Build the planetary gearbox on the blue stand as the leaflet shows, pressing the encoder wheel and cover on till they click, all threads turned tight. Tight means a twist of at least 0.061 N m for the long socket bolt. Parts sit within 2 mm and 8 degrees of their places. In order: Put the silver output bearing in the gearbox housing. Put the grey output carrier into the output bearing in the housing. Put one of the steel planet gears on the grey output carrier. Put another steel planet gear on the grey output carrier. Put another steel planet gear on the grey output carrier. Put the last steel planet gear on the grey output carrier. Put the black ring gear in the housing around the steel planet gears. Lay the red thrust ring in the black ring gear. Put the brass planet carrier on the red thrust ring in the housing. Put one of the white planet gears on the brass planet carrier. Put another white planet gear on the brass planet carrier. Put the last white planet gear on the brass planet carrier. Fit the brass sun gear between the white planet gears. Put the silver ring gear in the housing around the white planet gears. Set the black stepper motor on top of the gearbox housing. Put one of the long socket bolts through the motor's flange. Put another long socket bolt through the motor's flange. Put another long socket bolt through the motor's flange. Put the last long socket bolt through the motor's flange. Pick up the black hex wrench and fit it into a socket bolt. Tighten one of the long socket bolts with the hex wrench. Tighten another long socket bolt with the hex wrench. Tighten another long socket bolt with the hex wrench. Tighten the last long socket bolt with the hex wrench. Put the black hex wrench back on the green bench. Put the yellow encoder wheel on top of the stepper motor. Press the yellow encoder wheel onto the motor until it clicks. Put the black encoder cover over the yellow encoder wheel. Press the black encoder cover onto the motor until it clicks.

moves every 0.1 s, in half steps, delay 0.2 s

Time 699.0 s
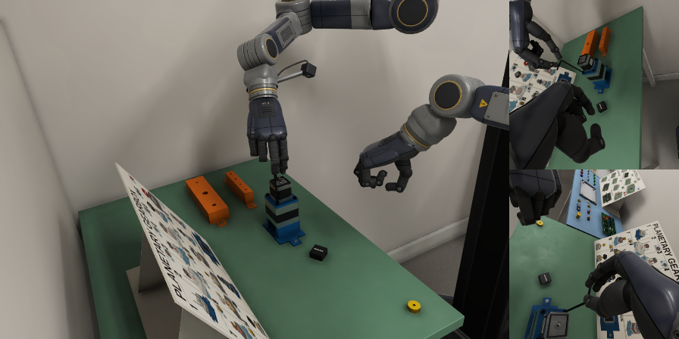C529 R503600437500600500515500401010t515534625i523559626m506559625r490540566l478539560e522543535 L552610421500600500588500452006t517468606i518437608m507457574r490460566l479461559e615561340

R500500502500388502500
R498498502502388502500e478488380
R500498502502400500500
R500496502502418502500e494482405
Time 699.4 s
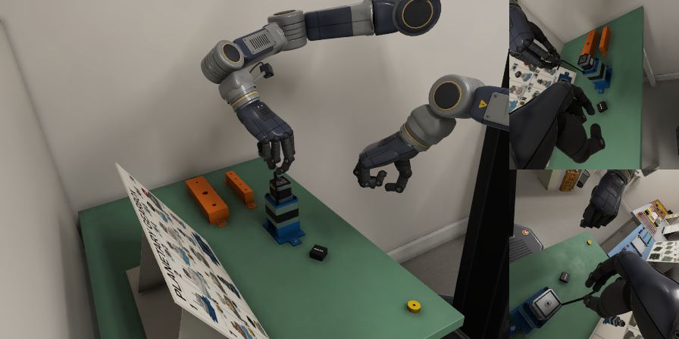C529 R502600438500600499581500441010t515534625i523559626m506559625r490540566l478539560e516547517 L552610421500600500588500452006t517468606i518437608m507457574r490460566l479461559e615561340

R500498502502448502500
hold
hold
hold
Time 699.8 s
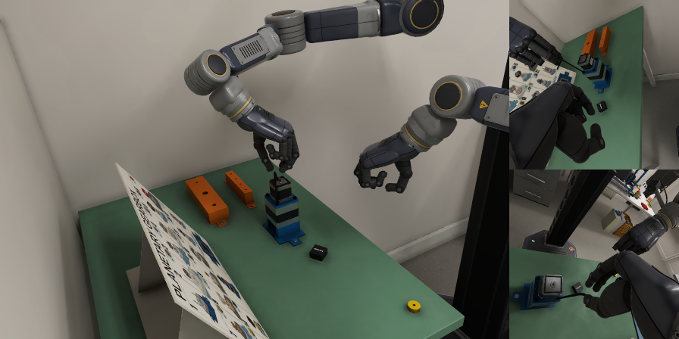C529 R502600437501600500600499497010t515534625i523559626m506559625r490540566l478539560e515544499 L552610420500600500588500452006t517468606i518437608m507457574r490460566l479461559e615561340

R500506502500492502500
R500512500500486500500
R502516498500490500500
R502518500500502502500
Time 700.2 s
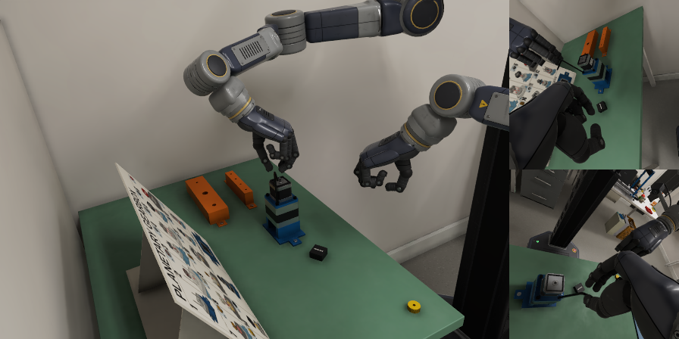C529 R502600438500600500600500501010t515534625i523559626m506559625r490540566l478539560e515544497 L552610421500600500588500452006t517468606i518437608m507457574r490460566l479461559e615561340

R503510504500526502500
R505502503500552500500e499510547
R500500502498576500500
R494500503498594500500e508512594
